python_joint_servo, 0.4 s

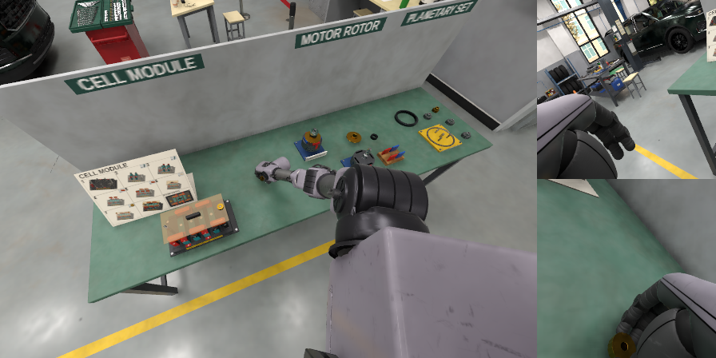R joints 1 34 41 55 -16 -14, 319 -640 816, 0 0 -100, 89 -46 0, 21, tips 15 30 124, 22 66 125, 5 65 124, -11 40 64, -27 37 58. L joints -57 8 135 -1 -23 18, 229 276 1057, 30 -14 -94, -95 -10 -29, 42, tips 15 -18 124, 23 -75 125, 5 -75 125, -13 -76 122, -34 -76 109. Torso joints 689. Base. Camera 173 -67 1787, 10 -51 -86, -98 -19 0
right.servo_j([0.017, 0.593, 0.717, 0.965, -0.272, -0.243])
right.gripper.move(0.021)
right.move_thumb(0.015, 0.030, 0.124)
right.move_index(0.022, 0.066, 0.125)
right.move_middle(0.005, 0.065, 0.124)
right.move_ring(-0.011, 0.040, 0.064)
right.move_little(-0.027, 0.037, 0.058)
left.servo_j([-1.000, 0.147, 2.349, -0.013, -0.398, 0.310])
left.gripper.move(0.042)
left.move_thumb(0.015, -0.018, 0.124)
left.move_index(0.023, -0.075, 0.125)
left.move_middle(0.005, -0.075, 0.125)
left.move_ring(-0.013, -0.076, 0.122)
left.move_little(-0.034, -0.076, 0.109)
torso.move(0.689)
base.move(0.000, 0.000, 0.000)

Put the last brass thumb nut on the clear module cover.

right.servo_j([-0.010, 0.597, 0.759, 0.911, -0.278, -0.171])
right.gripper.move(0.005)
right.move_thumb(0.018, 0.058, 0.112)
right.move_index(0.021, 0.050, 0.120)
right.move_middle(0.005, 0.051, 0.119)
right.move_ring(-0.011, 0.040, 0.059)
right.move_little(-0.027, 0.037, 0.054)
left.move_middle(0.005, -0.074, 0.125)
